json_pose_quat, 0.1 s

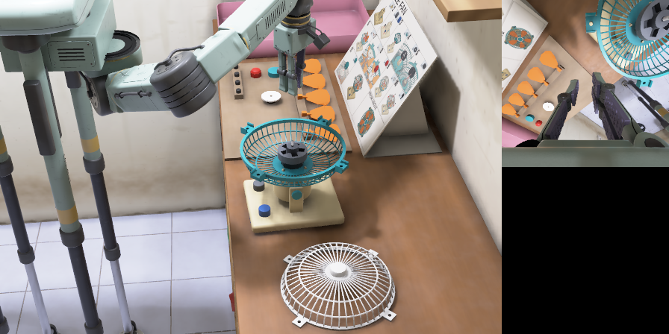R 620 17 221, -2 1 -100, -64 -77 1, 23. Base. Camera 578 -1473 1084, -3 81 -59, 100 2 -3
{"arm": {"position": [0.620, 0.017, 0.221], "rotation": [0.000, 0.940, -0.342, -0.011], "gripper": 0.023}, "base": [0.000, 0.000, 0.000]}

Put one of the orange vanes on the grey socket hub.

{"arm": {"position": [0.622, 0.079, 0.210], "rotation": [-0.003, 0.958, -0.286, -0.015], "gripper": 0.021}}
